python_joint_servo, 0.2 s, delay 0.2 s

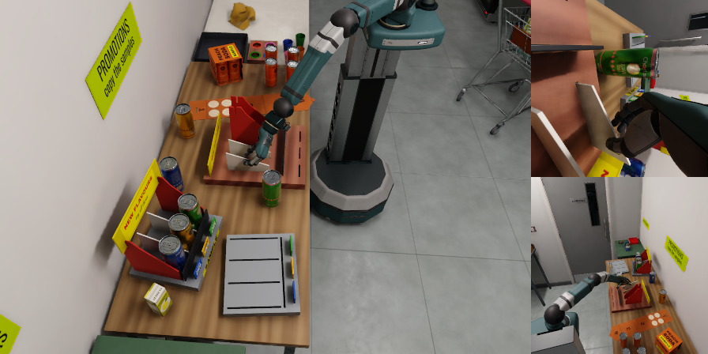R joints 49 81 52 -4 -65, 554 -613 1002, -12 -70 -71, 99 -4 -12, 19, tips 15 30 124, 24 64 125, 6 64 125. Torso joints 890. Base. Camera 1529 -568 2110, -62 1 -78, 3 100 -1
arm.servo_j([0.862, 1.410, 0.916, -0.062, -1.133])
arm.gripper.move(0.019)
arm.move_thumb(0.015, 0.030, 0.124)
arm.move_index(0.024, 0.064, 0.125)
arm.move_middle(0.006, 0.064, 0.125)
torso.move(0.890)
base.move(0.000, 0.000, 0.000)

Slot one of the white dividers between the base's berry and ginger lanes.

arm.servo_j([0.861, 1.445, 0.889, -0.072, -1.133])
arm.gripper.move(0.008)
arm.move_thumb(0.016, 0.035, 0.123)
arm.move_index(0.024, 0.061, 0.125)
arm.move_middle(0.006, 0.060, 0.124)
base.move(0.000, 0.000, -0.001)
